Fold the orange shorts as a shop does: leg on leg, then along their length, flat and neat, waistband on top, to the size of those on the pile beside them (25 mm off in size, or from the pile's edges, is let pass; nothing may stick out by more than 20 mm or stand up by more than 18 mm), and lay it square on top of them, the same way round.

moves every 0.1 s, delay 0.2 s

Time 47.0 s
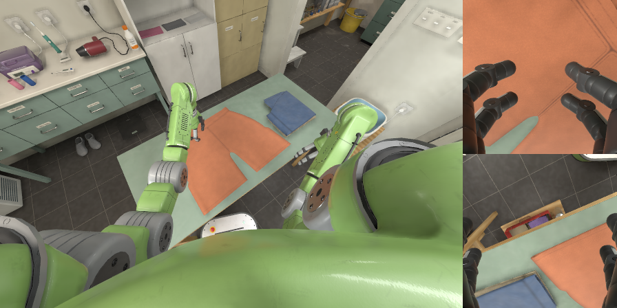C563 R590652324500600500402500480126t518426647i518574647m482574647r482426647e550616264 L453667365501600499514501599047t518532647i518468647m482468647r482532646e449616289 E488563

L477507505501482501500
L477506505500483500500
L478506505500483500500
L479506505500484500500
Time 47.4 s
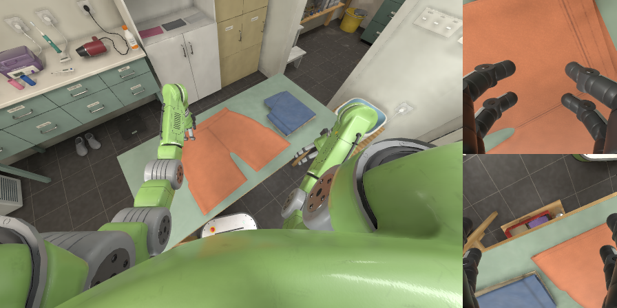C563 R590651324500600500402500480126t518426647i518574647m482574647r482426647e550616264 L445669367500600500491500600047t518532647i518468647m482468647r482532646e447616290 E488563

L480506504501484500500
L480505504501485500500
L481505503500485500500
L482504504500486501500
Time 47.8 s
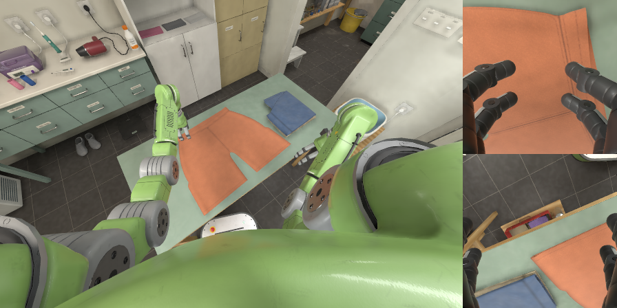C563 R590651324500600500402500480126t518426647i518574647m482574647r482426647e551616263 L436672370500600500468500595047t518532647i518468647m482468647r482532646e443616293 E488563

L483505504501487501500
L484505503501488500500
L485504503501488500500
L487503502500489500500
